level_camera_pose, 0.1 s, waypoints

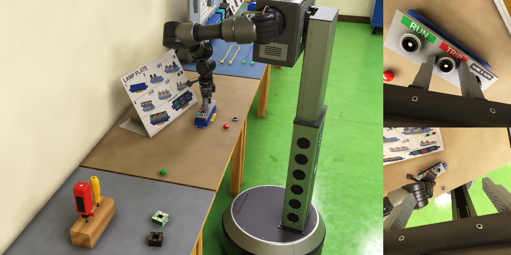R 50 665 2183, 0 100 0, 53 0 85, 110. L 62 1104 2019, 0 100 -1, -9 1 100, 40. Base. Camera 1166, 0 52 85, 100 0 0
R512666796500600500553500585110 L515776755500600499491501600040 B500500500

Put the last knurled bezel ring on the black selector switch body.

R513666796500600500553500585110 L517771755500600499491501600040
